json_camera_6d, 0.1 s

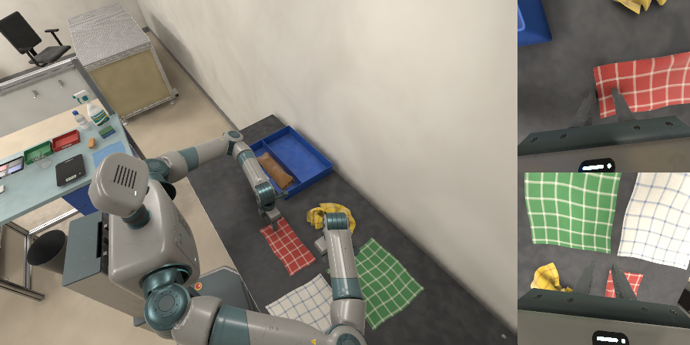R 278 325 1041, 13 63 77, -85 46 -23, 38. L 65 249 1267, 15 65 74, 50 60 -63, 38. Base. Camera 1150, -13 -63 -77
{"right": {"position": [0.278, 0.325, 1.041], "rotation": [0.503, 0.622, -0.599, -0.854, 0.465, -0.235], "gripper": 0.038}, "left": {"position": [0.065, 0.249, 1.267], "rotation": [0.853, -0.467, 0.234, 0.499, 0.597, -0.628], "gripper": 0.038}, "base": [0.000, 0.000, 0.000]}

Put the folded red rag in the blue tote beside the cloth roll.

{"right": {"position": [0.278, 0.325, 1.041], "rotation": [0.503, 0.622, -0.600, -0.854, 0.465, -0.235], "gripper": 0.038}, "left": {"position": [0.065, 0.251, 1.268], "rotation": [0.852, -0.467, 0.235, 0.500, 0.598, -0.626], "gripper": 0.034}, "base": [0.000, 0.000, 0.000]}
